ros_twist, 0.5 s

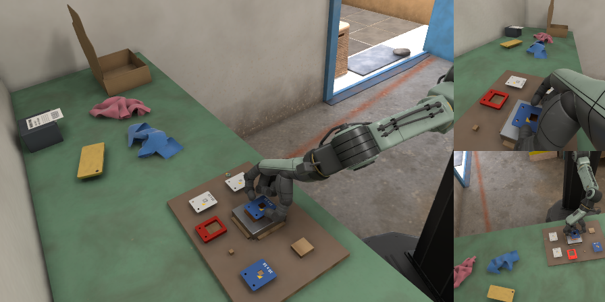R 547 34 55, 50 19 -85, 37 -93 1, 27, tips 23 25 129, 22 87 131, 8 54 76, -14 51 67. Camera 651 558 657, -7 -78 -62, -98 18 -11

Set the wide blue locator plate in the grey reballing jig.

twist: {linear: {x: 0.006, y: -0.010, z: -0.002}, angular: {x: -0.01, y: 0.01, z: 0.01}}
gripper: {position: 0.012}
thumb: {thumb_x: 0.000, thumb_y: 0.000, thumb_z: 0.000}
index: {index_x: 0.000, index_y: 0.000, index_z: 0.000}
middle: {middle_x: 0.000, middle_y: 0.000, middle_z: 0.000}
ring: {ring_x: 0.000, ring_y: 0.000, ring_z: 0.000}
